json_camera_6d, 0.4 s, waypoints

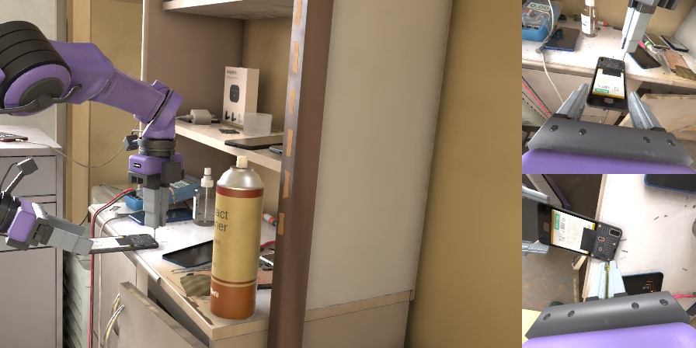R -195 84 1037, -6 98 19, 57 -12 81, 7. L -326 117 1010, 78 38 50, 45 20 -87, 72. Camera 350, 7 -98 -19
{"right": {"position": [-0.195, 0.084, 1.037], "rotation": [-0.818, -0.161, 0.552, 0.572, -0.122, 0.811], "gripper": 0.007}, "left": {"position": [-0.326, 0.117, 1.010], "rotation": [0.428, -0.904, 0.011, 0.453, 0.203, -0.868], "gripper": 0.072}}

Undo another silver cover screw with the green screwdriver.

{"right": {"position": [-0.195, 0.090, 1.038], "rotation": [-0.817, -0.160, 0.553, 0.573, -0.121, 0.811], "gripper": 0.000}, "left": {"position": [-0.326, 0.117, 1.010], "rotation": [0.427, -0.904, 0.012, 0.454, 0.203, -0.868], "gripper": 0.069}}
